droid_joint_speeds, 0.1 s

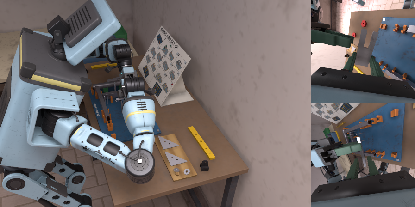R joints 97 49 -54 136 -80 69 84, 351 -65 220, -1 71 -71, 1 -71 -71, 25. L joints 98 32 -63 125 87 -68 -91, 389 -24 191, 0 -71 -71, -1 71 -71, 39. Torso joints 396. Base. Camera 96 -1186 1036, 27 76 -60, 95 -32 2

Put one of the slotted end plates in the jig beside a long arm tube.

[-0.11, -0.22, -0.22, -0.02, -0.39, -0.09, 0.12, 0.77, 0.00, 0.00, 0.00, 0.00, 0.00, 0.00, 0.00, 0.73, 0.000, 0.000, 0.000, 0.00]
